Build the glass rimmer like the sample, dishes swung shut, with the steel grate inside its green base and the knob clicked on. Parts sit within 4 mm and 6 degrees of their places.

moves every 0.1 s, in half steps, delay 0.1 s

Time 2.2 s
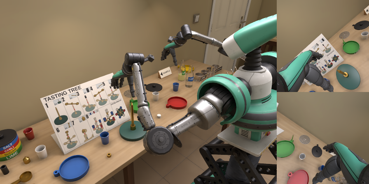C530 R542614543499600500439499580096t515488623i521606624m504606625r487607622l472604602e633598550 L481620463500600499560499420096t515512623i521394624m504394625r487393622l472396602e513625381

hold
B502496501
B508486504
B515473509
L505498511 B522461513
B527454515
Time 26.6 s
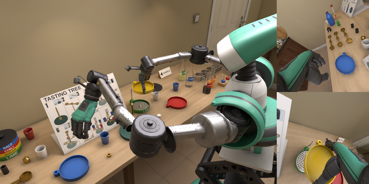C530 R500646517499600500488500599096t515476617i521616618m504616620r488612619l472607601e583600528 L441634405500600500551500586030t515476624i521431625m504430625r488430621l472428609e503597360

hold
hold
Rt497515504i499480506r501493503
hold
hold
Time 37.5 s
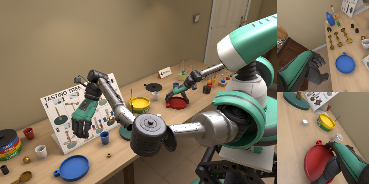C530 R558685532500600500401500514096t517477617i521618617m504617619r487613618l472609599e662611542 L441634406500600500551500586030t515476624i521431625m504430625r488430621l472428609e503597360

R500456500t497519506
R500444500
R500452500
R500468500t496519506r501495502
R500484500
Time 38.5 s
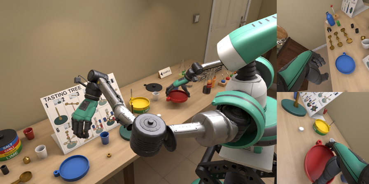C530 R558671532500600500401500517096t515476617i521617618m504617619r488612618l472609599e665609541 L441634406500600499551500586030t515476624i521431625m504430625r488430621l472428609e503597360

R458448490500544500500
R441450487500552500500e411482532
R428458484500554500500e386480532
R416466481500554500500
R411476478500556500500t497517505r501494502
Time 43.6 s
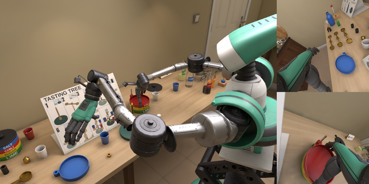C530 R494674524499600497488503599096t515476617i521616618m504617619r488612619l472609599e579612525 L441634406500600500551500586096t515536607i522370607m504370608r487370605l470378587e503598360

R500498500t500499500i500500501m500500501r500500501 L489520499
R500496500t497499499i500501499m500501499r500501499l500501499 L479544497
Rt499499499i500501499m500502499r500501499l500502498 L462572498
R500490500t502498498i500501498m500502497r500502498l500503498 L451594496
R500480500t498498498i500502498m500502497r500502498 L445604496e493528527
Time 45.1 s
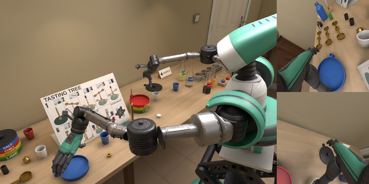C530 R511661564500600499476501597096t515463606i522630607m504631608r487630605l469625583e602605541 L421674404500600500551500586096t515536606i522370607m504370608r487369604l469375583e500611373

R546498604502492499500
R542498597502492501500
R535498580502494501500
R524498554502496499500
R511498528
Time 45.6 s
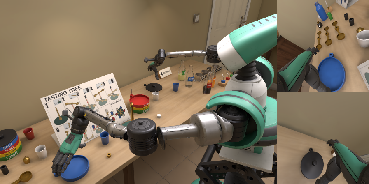C530 R522661589500600500469500595096t515463606i522630606m504631608r487630605l469625583e613606545 L421674404500600500551500586096t515536606i522370607m504370608r487369604l469375583e500611373

R504500509
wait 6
R499500498
hold
hold
hold
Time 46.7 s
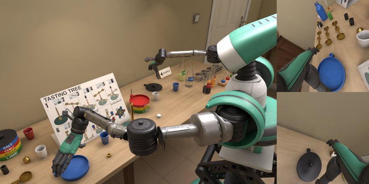C530 R523661591500600501469499595096t515463606i522630606m504631608r487630605l469625583e614606545 L420674404500600500551500586096t515536606i522370607m504370608r487369604l469375583e500611373

R500498500 L502514499
L502530501
L502546501
L501554502
L501546502
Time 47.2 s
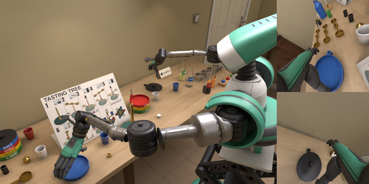C530 R523661591500600501469499595096t515463606i522630606m504631608r487630605l469625583e613606545 L421682404500600500551500586096t515536606i522370607m504370608r487369604l469375583e500614374

L502528499
L502512499501500502500
hold
hold
hold
Rt500505506i499494505m500494505r500495505l502495506 Lt500496505i500505505m500505505r500506505l501504505
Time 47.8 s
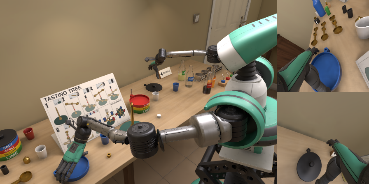C530 R523661591500600501469499595096t515463606i522630606m504631608r487630605l469625583e613606545 L421687405500600500551500586096t515536606i522370607m504370608r487369604l469375583e500617375

Rt500512510i499488510m500489510r500489509l503490511
Ri500488510m500488510r500488510l502489511 Lt500496504i500506505m500505504r500505504l501505505
Rt500509506i500488509m500487509r500488509l501489510 Lt500497502i500507505m500506504r500505504l502505505
Rt500506504i500487508m500486508r500488508l500489509 Lt500497502i500507505m500505504r500505504
Ri500486507m500487505r500487506l500490507 Lt500497502i500506504m500505504r500505504
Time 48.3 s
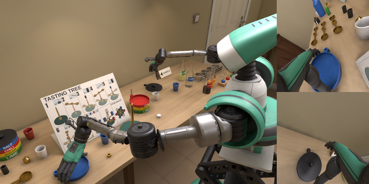C530 R523661591500600501469499595096t515475616i521617618m504617620r487618616l472613596e613606545 L421687405500600500551500586096t515531612i521377613m504376614r487376610l471381590e500617375

Rt500504502i500486505m500487503r500486503l500491506 Lt500497502i500506504m500505504r500505504l500503503
Rt500505502i500489502m500489501r500488501l501491505 Lt500499501i499500500m500505504r500505504l500503503
Rt500509505i500492501m500489501r500488500 Lt500502498i500499499m500505503r500505504l500504503
Rt500509504i500490500m500488500r500488500l500492504 Lt500499500i500502501m500501500r500506504l500505504
Rt500511503i500488500m500488500r500488500l500490503 Lt500489506i500508504m500502500l500505504
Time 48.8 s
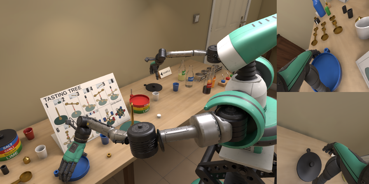C530 R523661591500600501469499595096t515484621i521597625m504597625r488596621l472597606e613606545 L421687405499600500551500586096t515530613i521381616m504383620r487384617l472386595e500617375

Rt500510502i500488500m500488500r500488500l500490502 Lt500478509i500513505m500504500
Rt500510501i500488500m500488500r500488500l500489501 Lt500474510i499515506m500508502
Rt500512500i500488500m500488500r500489500l500488500 Lt500477508m500509502r500504501
Rt500511500i500495500m500495500r500495500l500495500 Li499517506r500506501
Rt500511500i500495500m499496500r500497500l500495500 Lt499480507m501510502
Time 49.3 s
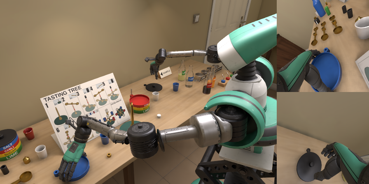C530 R523661592500600501469499595061t515501625i521578625m505577625r488577621l472580609e613606545 L421687405500600500551500586096t516524617i521382617m504383619r487387619l472391599e500617375

Rt500512500r500498500 Lt498480506r501507502
Rt500512500m500498500l500498500 Li500517506r501505502
Rt500503500i500498500m500499500
Rt501510499i500494499m500497499 Lt497481506r501506502
Rt500503500i500501500m500501500
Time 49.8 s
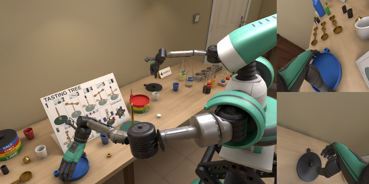C530 R523661591500600501469499595040t515518625i521572625m504573625r488573621l472575609e613606545 L421687405500600500551500586096t517524617i521383617m504383619r487388619l472391599e500617375

Ri500502500m500501500
L500496500
L500486500t496482506r501507502
L500468500
L500448500e498472492
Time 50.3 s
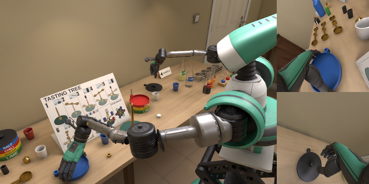C530 R523661591500600501469499595037t515521625i521572625m504573625r488573621l472575609e613606545 L421686405500600500551500586096t516524617i522383618m504383619r487388619l472391599e500617375

L500444500
L500456500
L502476499
L500490500t497483505m500510502
hold
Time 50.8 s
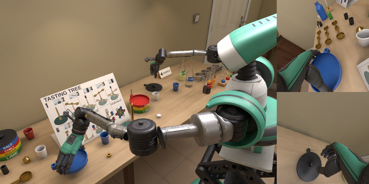C530 R523661592500600501469499595037t515521625i521572625m504573625r488573621l472575609e613606545 L421675405500600500551500586096t515524617i522383618m504383619r488388619l472391599e500612373

hold
hold
L502484499
L502466501
L506436507500502500500t496485505i499517506m500511503r501508503
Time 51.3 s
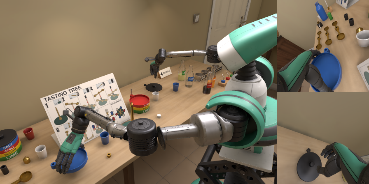C530 R522661591500600501469499595037t515521625i521572625m504573625r488573621l472575609e613606545 L421672405500600500551500586096t516524617i522383618m504383619r487388619l472391599e500611373

L510410514500504500500
L522396527500510500500
L532398543500514500500t496485505r501506502e504454493
L542406559500518500500e502458501
L550418572500522500500e502468508
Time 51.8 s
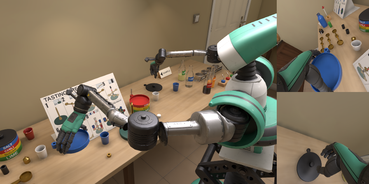C530 R523661591500600501469499595037t515521625i521572625m504573625r488573621l472575609e613606545 L426648412499600500558500582096t516524617i521383618m504384620r487388619l472391599e500602370

L557434582502526499500t496486504e501476512
L562446587502528499500e499476521
L565458590502528499500
L566468594500528500500
L569478596500530500500
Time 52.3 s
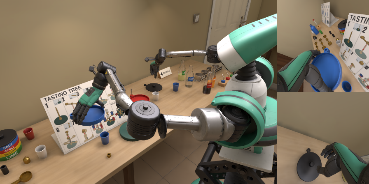C530 R523661591500600501469499595037t515521625i521572625m504573625r488573621l472575609e613606545 L442633436499600501576500565096t516524617i521383618m504383620r487388619l472391599e500595374

R500500500 L569484596502530499500e500486541
L569488596502530499500
L569492598502532499500
L569498598502532499500t495487504i499518506r501508502
L569500598502530499500e508494560
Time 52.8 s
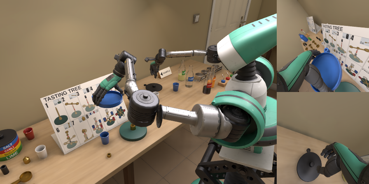C530 R523661591500600501469499595037t515521625i521572625m504573625r488573621l472575609e613606545 L461630463499600502592500540096t516524617i521383618m504383620r487388619l472391599e500593386

L569504598502530499500e511492559
L569506598502530499500
L571510595502530499500r502509503
L569514596502530499500
L567520596502530499500e524506566
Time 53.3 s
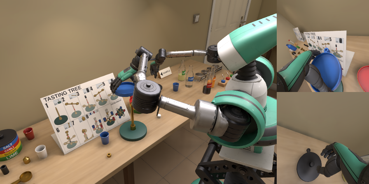C530 R523661591500600501469499595037t515521625i521572625m504573625r488573621l472575609e613606545 L480632489501600503599499512096t516524617i521383618m504383620r488388619l472391599e503593404

L566528594502530499500e527506563
L565538588502530499500t496487504m501512503r501508502e528512559
L561550583502526501500
L549566568502520501500
L534576549502516499500r501509503
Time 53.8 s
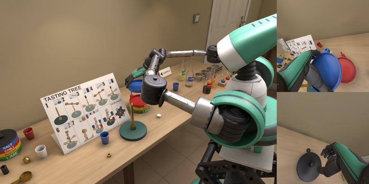C530 R523661592500600501469499595037t515521625i521572625m504573625r488573621l472575609e613606545 L497643514502600503599499486096t516524617i522383618m504384620r488388619l472391599e511596422

L517562525
L504542507
L500518500
hold
L500498500500502500500
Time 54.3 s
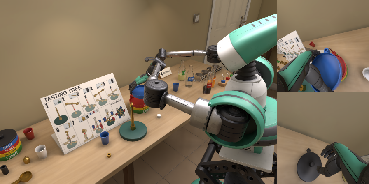C530 R522661591500600501469499595037t515521625i521572625m504573625r488573621l472575609e613606545 L501655519502600504598499481096t516524617i521383618m504384620r488389620l472391599e514603427

hold
hold
L491502506
L483504515499500502500
L482506519497500503500
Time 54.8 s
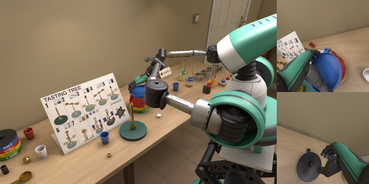C530 R523661591500600501469499595037t515521625i521572625m504573625r488573621l472575609e613606545 L499655520502600504598498480096t516524617i521383618m504384620r488389620l472391599e514604427

L482504519
L487502514499500502500
L494502508
L499506502
L500510500
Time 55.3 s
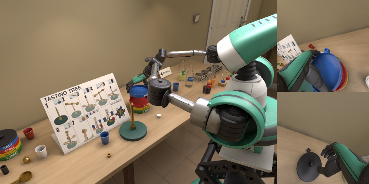C530 R523661592500600501469499595037t515521625i521572625m504573625r488573621l472575609e613606545 L496657524501600502598500480096t516524617i521383618m504384620r488389620l472391599e518605432

L499514498
L499518498e498518501
Le500516500
L500502500
hold
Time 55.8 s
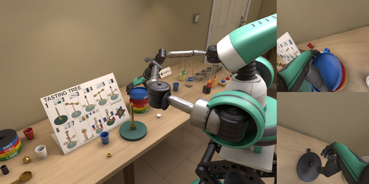C530 R522661592500600501469499595037t515521625i521572625m504573625r488573621l472575609e613606545 L496660524501600502598500480096t516524617i522383618m504384620r488389620l472391599e518608432

hold
L499514498499500496500
L498530499497500495500
L498540499
L498542499499500498500
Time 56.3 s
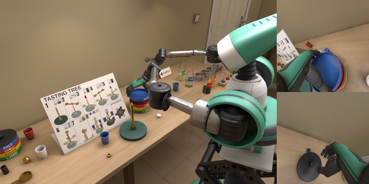C530 R523661592500600501469499595037t515521625i521572625m504573625r488573621l472575609e613606545 L496664524503600500598497479096t516524617i522383618m504384620r488389620l472391599e518610432

L499532498502500501500
L501520498505500503500
L501508498505498503500
hold
hold
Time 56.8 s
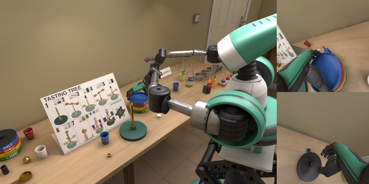C530 R523661591500600501469499595037t515521625i521572625m504573625r488573621l472575609e613606545 L496670524501600503598500479096t516524617i522383618m504384620r488388620l472391599e518613431

L500500500499496498500
L502498501499494498500
hold
L500500500500498500500t497487504i499518506m499512502r501509502
hold
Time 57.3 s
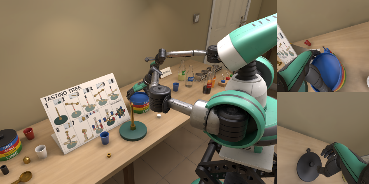C530 R523661592500600501469499595037t515521625i521572625m504573625r488573621l472575609e613606545 L496670524501600503598499482096t516524617i522383618m504384620r488388620l472391599e519613432

hold
R500508500 L499498498t499493503i499509503m500506501r501504502
R500518500498500501500 Lt499500500i500500501m501500500r500500501
R502532499 L500496500t497501499i500499499m500499499r500499500l500499499
R502540499 L500492500t501501499i500499499m500499499r500499499l500498498
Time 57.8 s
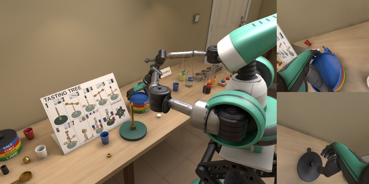C530 R523664592500600500469500595037t515521625i521572625m504573625r488573621l472575609e613607545 L496670524501600503598499482096t517525617i522381617m505382619r488387619l472391599e519613432

R500536500 L500484500t501502498i500499498m500498498r500498498l500497498
R499522498 L500470500t497502498i500498498m500498498r500498498l500497498
R501510498 L499440498t498507494i499492494m500492493r500490493l499491491
L501414496t499509492i499490491m500490491r500487490l498488488e493454496
L498396486i499492493m500491492e489446488
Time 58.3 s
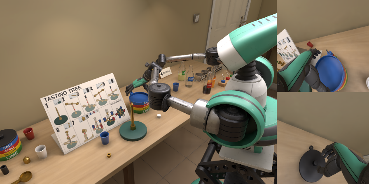C530 R523671591500600500469500595037t515521625i521572625m504573625r488573621l472575609e613610545 L496660524501600503598499482096t515532611i522376612m505376614r488380614l472384593e518610432

R500498500 L493392473t500503496r500493493e481448476
L482402447500502500500m500498499r500495496l499497497e464456451
L478422423498504501500r500497497e454464427
L471444404498504499500
L468466393498504499500
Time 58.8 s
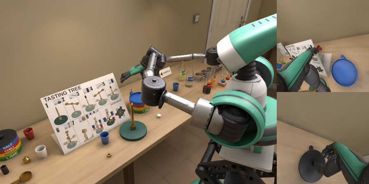C530 R523671592500600500469500595037t515521625i521572625m504573625r488573621l472575609e613610545 L492635511501600503598500480096t515537606i521370607m504369608r488369605l470376585e511597421

L467488389498504501500
L466498387498504501500e464504387
L466502385498504499500e474504385
L466502385498504499500e484508384
L466502385498506501500e495512386
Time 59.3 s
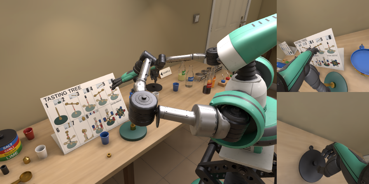C530 R523671592500600500469500595037t515521625i521572625m504573625r488573621l472575609e613610545 L483633480500600502597500477096t515537606i521370607m504369608r488369604l470376585e500597392

L466502387e504514383
L466510387498504499500e514514389
L467526391496504499500e522516395
L470546402498504501500
L476568415
